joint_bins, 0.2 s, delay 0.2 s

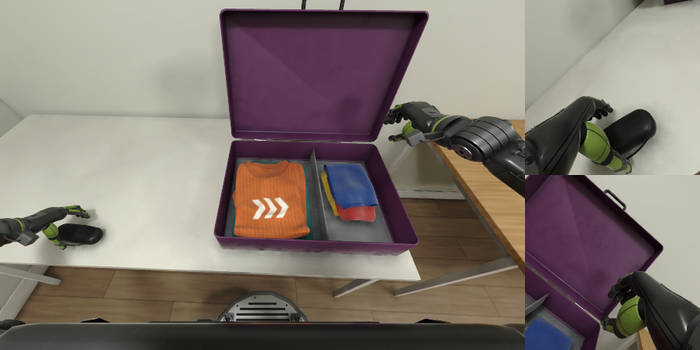R joints 33 75 -32 111 42 -39 40, 553 -372 307, 47 2 -88, 88 8 47, 34, tips 15 22 125, 21 71 125, 4 71 125, -12 72 122, -27 73 109. L joints -12 56 20 65 86 -55 -49, 356 626 45, -2 -1 -100, -99 11 1, 92, tips 15 7 124, 21 -100 125, 4 -100 125, -13 -101 121, -28 -100 104. Torso joints 473. Base. Head 0 52. Camera 97 1 675, 62 0 -79, 0 -100 0

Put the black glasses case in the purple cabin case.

128 128 128 128 128 128 128 91 128 128 128 128 128 128 128 128 128 128 128 128 128 128 128 133 126 125 122 128 129 123 244 128 128 128 128 128 128 128 128 128 128 128 128 128 128 128 128 128 128 128 128 128
